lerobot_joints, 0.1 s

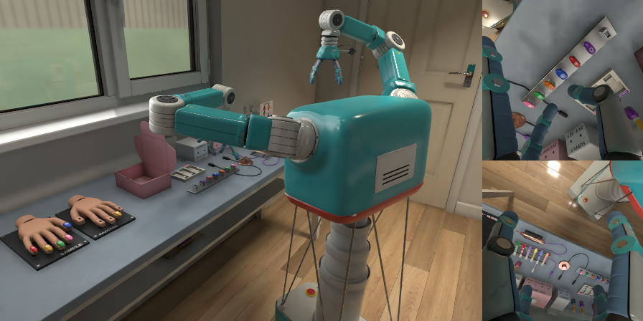R joints 126 68 -68 109 133 -106 -12, 329 -186 372, 0 0 -100, 0 100 0, 126, tips 0 -73 123, 72 0 123, 0 72 123, -72 0 123. L joints 86 67 -68 118 91 -90 -1, 441 240 128, 12 5 -99, -33 94 0, 23, tips 0 18 123, 92 0 112, 0 -18 123, -95 0 110. Torso joints 302. Base. Camera -557 834 560, 76 -53 -37, -57 -82 0
{"right_j1.pos": 126.2, "right_j2.pos": 67.8, "right_j3.pos": -68.4, "right_j4.pos": 109.1, "right_j5.pos": 133.1, "right_j6.pos": -106.0, "right_j7.pos": -12.2, "right_grip.pos": 100, "right_thumb_x.pos": 0.0, "right_thumb_y.pos": -72.6, "right_thumb_z.pos": 123.2, "right_index_x.pos": 72.4, "right_index_y.pos": 0.0, "right_index_z.pos": 123.3, "right_middle_x.pos": 0.0, "right_middle_y.pos": 72.4, "right_middle_z.pos": 123.3, "right_ring_x.pos": -72.4, "right_ring_y.pos": 0.0, "right_ring_z.pos": 123.3, "left_j1.pos": 86.4, "left_j2.pos": 67.5, "left_j3.pos": -67.7, "left_j4.pos": 118.4, "left_j5.pos": 90.6, "left_j6.pos": -90.3, "left_j7.pos": -1.1, "left_grip.pos": 18, "left_thumb_x.pos": 0.0, "left_thumb_y.pos": 17.8, "left_thumb_z.pos": 123.0, "left_index_x.pos": 92.0, "left_index_y.pos": 0.0, "left_index_z.pos": 112.2, "left_middle_x.pos": 0.0, "left_middle_y.pos": -18.3, "left_middle_z.pos": 123.1, "left_ring_x.pos": -94.9, "left_ring_y.pos": 0.0, "left_ring_z.pos": 109.8, "t1.pos": 302.1, "forward.pos": 0.0, "left.pos": 0.0, "turn_left.pos": 0.0}

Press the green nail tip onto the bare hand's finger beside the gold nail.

{"right_j1.pos": 126.2, "right_j2.pos": 67.8, "right_j3.pos": -68.4, "right_j4.pos": 109.0, "right_j5.pos": 133.1, "right_j6.pos": -106.0, "right_j7.pos": -12.2, "right_grip.pos": 100, "right_thumb_x.pos": 0.0, "right_thumb_y.pos": -72.5, "right_thumb_z.pos": 123.2, "right_index_x.pos": 72.3, "right_index_y.pos": 0.0, "right_index_z.pos": 123.3, "right_middle_x.pos": 0.0, "right_middle_y.pos": 72.3, "right_middle_z.pos": 123.3, "right_ring_x.pos": -72.3, "right_ring_y.pos": 0.0, "right_ring_z.pos": 123.3, "left_j1.pos": 85.6, "left_j2.pos": 59.4, "left_j3.pos": -70.0, "left_j4.pos": 112.6, "left_j5.pos": 86.2, "left_j6.pos": -89.0, "left_j7.pos": 0.5, "left_grip.pos": 18, "left_thumb_x.pos": 0.0, "left_thumb_y.pos": 18.1, "left_thumb_z.pos": 123.3, "left_index_x.pos": 95.3, "left_index_y.pos": 0.0, "left_index_z.pos": 109.1, "left_middle_x.pos": 0.0, "left_middle_y.pos": -18.4, "left_middle_z.pos": 123.2, "left_ring_x.pos": -95.9, "left_ring_y.pos": 0.0, "left_ring_z.pos": 109.2, "t1.pos": 302.1, "forward.pos": 0.1, "left.pos": 0.0, "turn_left.pos": 0.0}
